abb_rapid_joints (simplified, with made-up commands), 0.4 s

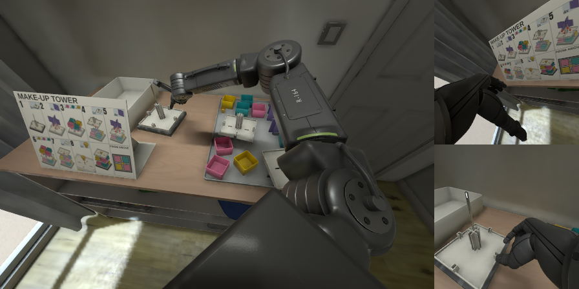R joints 108 41 -123 87 56 -51 126, 686 -240 148, 39 35 -85, 66 -75 -1, 15, tips 13 20 105, 13 59 106, 6 37 62, -8 33 55, -18 32 49. L joints -25 127 30 118 88 -50 57, 504 264 248, 0 0 -100, -100 0 0, 81, tips 13 10 103, 18 -89 104, 3 -90 105, -11 -90 102, -24 -88 86. Torso joints 699. Base. Head -38 49. Camera 115 -48 526, 52 -40 -76, -61 -79 0
T_ROB_R: MoveAbsJ [108.3,40.7,-122.8,87.1,56.0,-50.5,125.7], v10, fine, tool0;
T_ROB_R: g_MoveTo 14.8;
T_ROB_R: Set_thumb [12.5,20.5,104.8];
T_ROB_R: Set_index [13.4,58.9,105.9];
T_ROB_R: Set_middle [5.7,36.9,61.7];
T_ROB_R: Set_ring [-8.1,33.5,55.1];
T_ROB_R: Set_little [-18.1,32.5,49.5];
T_ROB_L: MoveAbsJ [-24.6,126.6,30.0,118.4,88.3,-50.4,56.8], v10, fine, tool0;
T_ROB_L: g_MoveTo 80.6;
T_ROB_L: Set_thumb [12.7,10.3,103.3];
T_ROB_L: Set_index [17.8,-89.0,104.3];
T_ROB_L: Set_middle [3.3,-89.5,105.2];
T_ROB_L: Set_ring [-10.6,-90.1,102.1];
T_ROB_L: Set_little [-23.7,-87.9,85.7];
Set_torso [698.9];
Set_base [0.0,0.0,0.0];
Set_head [-37.9,48.9];

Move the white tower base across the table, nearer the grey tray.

T_ROB_R: MoveAbsJ [104.7,37.0,-122.1,81.2,55.4,-49.6,127.0], v60, fine, tool0;
T_ROB_R: g_MoveTo 31.8;
T_ROB_R: Set_thumb [12.7,8.6,104.4];
T_ROB_R: Set_index [13.3,69.6,105.6];
T_ROB_R: Set_middle [5.7,36.9,62.1];
T_ROB_R: Set_ring [-8.1,33.6,55.6];
T_ROB_R: Set_little [-18.0,32.5,50.4];
Set_base [0.1,0.0,0.0];
Set_head [-37.8,48.9];
